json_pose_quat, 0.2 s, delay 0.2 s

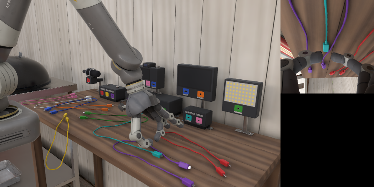R 415 -334 45, 10 -35 -93, 100 6 8, 16, tips 0 -21 158, 30 125 157, 0 19 160, -30 123 159. Base. Camera -116 -783 392, 70 67 -25, 69 -72 0
{"arm": {"position": [0.415, -0.334, 0.045], "rotation": [0.158, 0.679, 0.710, -0.095], "gripper": 0.016, "thumb": [0.000, -0.021, 0.158], "index": [0.030, 0.125, 0.157], "middle": [0.000, 0.019, 0.160], "ring": [-0.030, 0.123, 0.159]}, "base": [0.000, 0.000, 0.000]}

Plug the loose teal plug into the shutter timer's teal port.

{"arm": {"position": [0.416, -0.328, 0.029], "rotation": [0.154, 0.709, 0.681, -0.102], "thumb": [0.000, -0.022, 0.158], "ring": [-0.030, 0.125, 0.157]}}
